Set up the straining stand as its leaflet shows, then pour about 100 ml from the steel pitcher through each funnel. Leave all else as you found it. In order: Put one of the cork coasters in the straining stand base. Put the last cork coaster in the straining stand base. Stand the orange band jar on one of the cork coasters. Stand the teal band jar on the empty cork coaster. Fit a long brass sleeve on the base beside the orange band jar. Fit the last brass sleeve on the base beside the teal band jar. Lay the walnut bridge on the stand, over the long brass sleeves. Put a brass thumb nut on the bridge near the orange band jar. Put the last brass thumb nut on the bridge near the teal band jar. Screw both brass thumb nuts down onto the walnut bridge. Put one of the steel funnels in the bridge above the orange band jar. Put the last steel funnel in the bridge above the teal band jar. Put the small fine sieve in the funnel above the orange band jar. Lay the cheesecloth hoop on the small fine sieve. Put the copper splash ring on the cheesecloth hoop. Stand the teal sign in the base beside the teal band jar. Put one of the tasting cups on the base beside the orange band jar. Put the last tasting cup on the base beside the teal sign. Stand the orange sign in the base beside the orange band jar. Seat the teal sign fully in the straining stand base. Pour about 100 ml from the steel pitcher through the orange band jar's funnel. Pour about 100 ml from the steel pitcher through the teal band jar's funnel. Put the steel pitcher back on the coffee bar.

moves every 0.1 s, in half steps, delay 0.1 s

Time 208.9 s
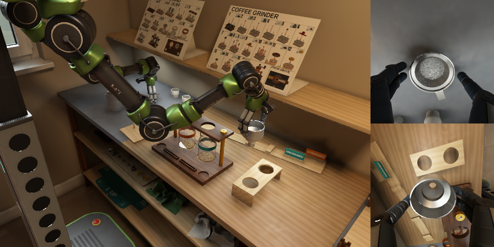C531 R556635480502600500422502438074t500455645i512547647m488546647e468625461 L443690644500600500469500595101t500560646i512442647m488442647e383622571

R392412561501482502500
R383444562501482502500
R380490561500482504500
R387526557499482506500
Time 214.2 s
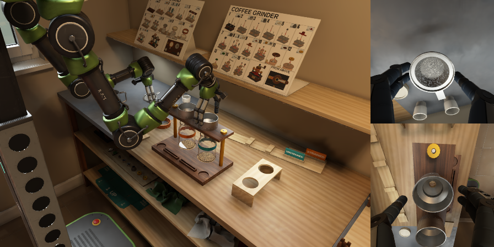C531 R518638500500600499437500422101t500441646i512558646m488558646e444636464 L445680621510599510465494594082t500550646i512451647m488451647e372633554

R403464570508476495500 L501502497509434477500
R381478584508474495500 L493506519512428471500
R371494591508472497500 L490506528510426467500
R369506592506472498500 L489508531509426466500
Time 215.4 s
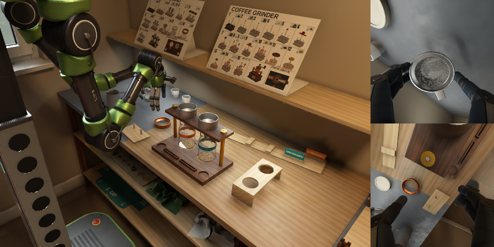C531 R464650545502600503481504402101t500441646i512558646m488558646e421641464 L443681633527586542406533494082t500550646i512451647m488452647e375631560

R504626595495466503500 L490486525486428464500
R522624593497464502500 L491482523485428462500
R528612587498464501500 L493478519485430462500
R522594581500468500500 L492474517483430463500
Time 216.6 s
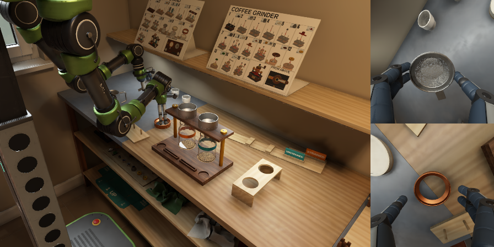C531 R465684574500600500519500402101t500441646i512558646m488558646e429637480 L440669640525583551499552415081t500550646i512451647m488452647e369631565

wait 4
R501498497 L501498497
hold
hold
hold
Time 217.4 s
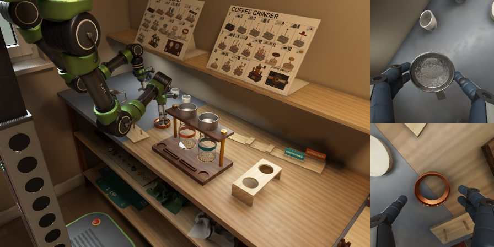C531 R465684574500600500519500402101t500441646i512558646m488558646e429637480 L441669640525583550500552415081t500550646i512451647m488452647e369631565

L500480493496476486500
L501460487488454474500
L503442479483436463500
L506434472481434460500
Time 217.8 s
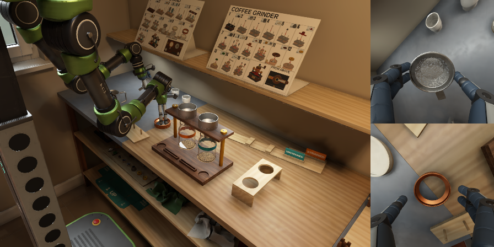C531 R465684574500600500519500402101t500441646i512558646m488558646e429637480 L441663639524582551524546415081t500550646i512451647m488452647e367632564

L508428464480432458500
L511422457478432459500
R501500497 L514414444477434458500
L517404434478434459500
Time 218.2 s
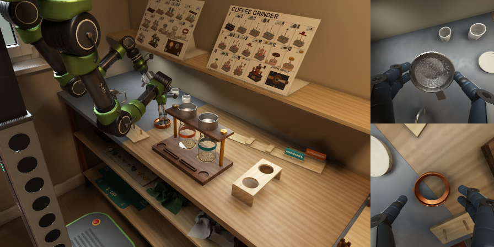C531 R465684574500600500519500402101t500441646i512558646m488558646e429637480 L442652633523583551561528426081t500550646i512451647m488452647e364634560

L522396419477436460500
L527388409476440463500
L529388398476446466500
L531388394479454471500
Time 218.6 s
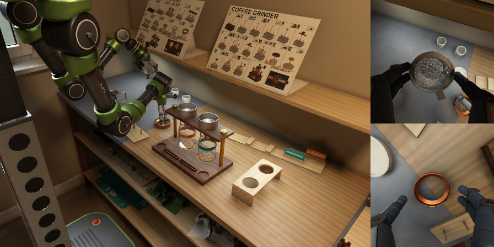C531 R465684574500600500519500402101t500441646i512558646m488558646e429637480 L447634620524584549588502453081t500550646i512451647m488452647e363636555

L534392387479462475500
L535398385481470479500
L537404381482478483500
L540408379482486488500
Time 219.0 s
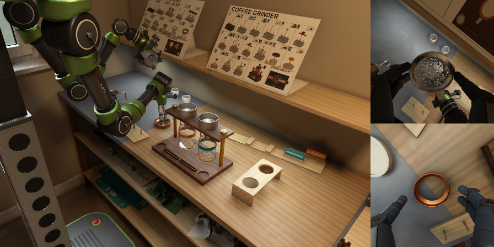C531 R465684574500600500519500402101t500441646i512558646m488558646e429637480 L454614598526586543596482477081t500550646i512451647m488452647e372634551

L543414375485496491500
L545420371484504494500
L547428367486512497500
L549438366488520500500
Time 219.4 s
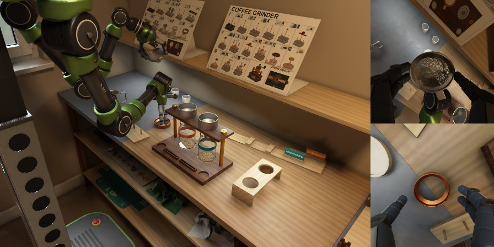C531 R465684574500600500519500402101t500441646i512558646m488558646e429637480 L462600576530589535595476479081t500550646i512451647m488452647e386628547

L554452363492532503500
L557466360496542505500
L561490363499556510500
L561512370504566514500
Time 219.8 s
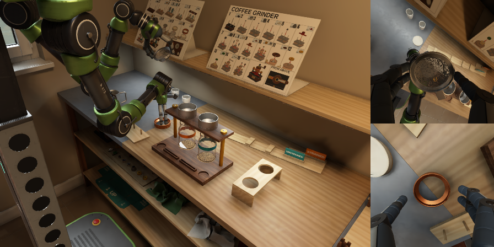C531 R465684574500600500519500402101t500441646i512558646m488558646e429637480 L471594554534590527590477462081t500550646i512451647m488452647e394623542

L559538385508572519500
L556560402508574523500
L553580423504576528500
L551596439502574532500
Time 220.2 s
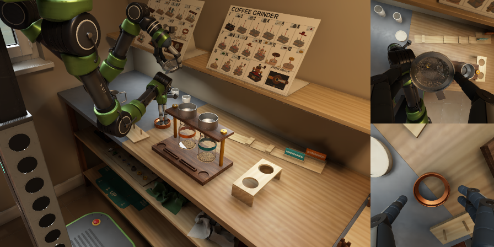C531 R465684574500600500519500402101t500441646i512558646m488558646e429637480 L483603533530594515564492424081t500550646i512451647m488452647e401618536

L547608455498570537500
L544616465493564540500
R497498499 L541608471490548540500
L536594472488528534500
